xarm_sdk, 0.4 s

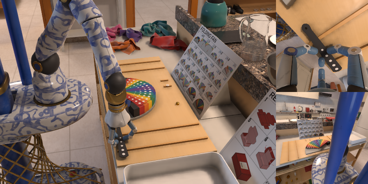R 309 -290 819, 0 0 -100, 44 -90 0, 26, tips 0 -21 132, 20 11 132, -17 8 131. Base. Camera 216 -1170 1573, 16 84 -52, 98 -20 -2
arm.set_servo_cartesian([308.6, -290.1, 818.6, 180.0, -0.1, 26.2])
arm.set_gripper_position(154)
arm.move_thumb(0.0, -20.6, 131.6)
arm.move_index(19.9, 11.2, 132.2)
arm.move_middle(-17.4, 8.4, 131.1)
base.move(0.0, 0.0, 0.0)

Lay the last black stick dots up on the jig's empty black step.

arm.set_servo_cartesian([321.3, -244.7, 876.4, 180.1, -0.6, 30.6])
arm.set_gripper_position(63)
arm.move_thumb(0.0, -18.2, 130.3)
arm.move_index(14.0, 8.4, 129.7)
arm.move_middle(-13.7, 8.2, 129.4)
base.move(0.2, -0.1, 0.0)
